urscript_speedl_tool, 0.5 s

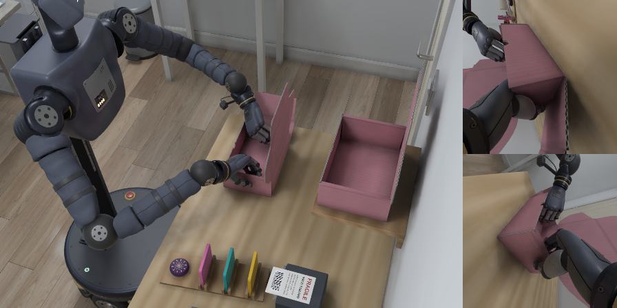R -24 1258 1019, 54 84 -5, 28 -13 95, 10, tips 13 34 123, 20 59 125, 4 58 126, -13 57 122, -28 54 109. L 54 1288 1219, 75 65 -14, 22 -5 97, 0, tips 12 -41 124, 21 -54 125, 4 -54 125, -13 -54 122, -27 -53 109. Base. Camera 1313, -5 74 67, 100 6 0

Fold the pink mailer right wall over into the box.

speedl(in_tool([0.024, -0.004, 0.038, 0.16, -0.03, -0.10]), a=5) # right
rq_move(255) # right
set_thumb([-0.004, -0.030, 0.016]) # right
set_index([0.001, 0.015, 0.007]) # right
set_middle([0.001, 0.008, 0.005]) # right
set_ring([0.000, 0.006, 0.003]) # right
set_little([0.000, 0.000, 0.000]) # right
speedl(in_tool([0.000, 0.000, 0.000, 0.00, 0.00, 0.00]), a=5) # left
rq_move(255) # left
set_thumb([0.000, 0.000, 0.000]) # left
set_index([0.000, 0.000, 0.000]) # left
set_middle([0.000, 0.000, 0.000]) # left
set_ring([0.000, 0.000, 0.000]) # left
set_little([0.000, 0.000, 0.000]) # left
set_base([0.000, 0.000, -0.002])
